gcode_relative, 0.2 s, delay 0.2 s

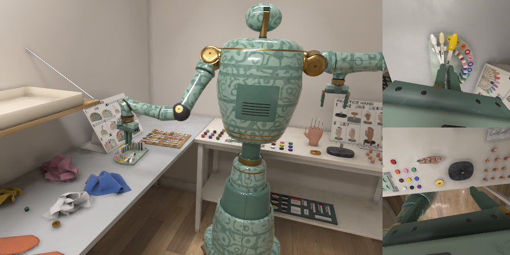R 319 -439 292, 0 0 -100, 0 -100 0, 110. L -113 646 100, 0 2 -100, 23 97 2, 7. Base. Camera -1342 18 654, 92 21 -32, 23 -97 2

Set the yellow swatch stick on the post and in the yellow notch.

T2 G91 G1 X0.1 Y-0.1 Z-15.4 A0.0 B0.0 C0.0 S6.1
